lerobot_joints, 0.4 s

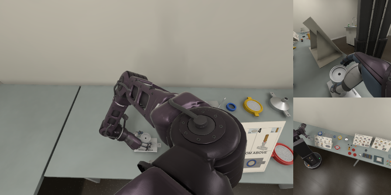R joints 65 25 -136 74 -72 81 81, 263 -258 958, -22 -68 -70, -95 31 0, 62, tips 13 2 105, 20 76 105, 6 77 106, -8 34 55, -18 33 50. Torso joints 930. Base. Head -52 53. Camera 97 -61 1644, 38 -47 -80, -78 -62 0
{"j1.pos": 65.2, "j2.pos": 24.6, "j3.pos": -136.0, "j4.pos": 74.2, "j5.pos": -71.6, "j6.pos": 80.7, "j7.pos": 81.2, "grip.pos": 77, "thumb_x.pos": 12.6, "thumb_y.pos": 2.0, "thumb_z.pos": 104.7, "index_x.pos": 20.2, "index_y.pos": 76.4, "index_z.pos": 105.2, "middle_x.pos": 5.8, "middle_y.pos": 76.7, "middle_z.pos": 105.8, "ring_x.pos": -8.1, "ring_y.pos": 33.6, "ring_z.pos": 55.4, "little_x.pos": -17.9, "little_y.pos": 33.1, "little_z.pos": 50.0, "t1.pos": 930.4, "forward.pos": 0.0, "left.pos": 0.0, "turn_left.pos": 0.0, "pan.pos": -51.6, "tilt.pos": 52.7}

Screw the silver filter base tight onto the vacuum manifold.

{"j1.pos": 65.1, "j2.pos": 24.7, "j3.pos": -135.9, "j4.pos": 74.1, "j5.pos": -71.5, "j6.pos": 80.7, "j7.pos": 81.2, "grip.pos": 60, "thumb_x.pos": 12.7, "thumb_y.pos": 8.6, "thumb_z.pos": 104.7, "index_x.pos": 20.2, "index_y.pos": 67.7, "index_z.pos": 105.3, "middle_x.pos": 5.8, "middle_y.pos": 68.0, "middle_z.pos": 105.0, "ring_x.pos": -8.1, "ring_y.pos": 33.7, "ring_z.pos": 54.9, "little_x.pos": -17.7, "little_y.pos": 32.7, "little_z.pos": 49.6, "t1.pos": 930.4, "forward.pos": 0.1, "left.pos": 0.0, "turn_left.pos": 0.0, "pan.pos": -51.6, "tilt.pos": 52.7}
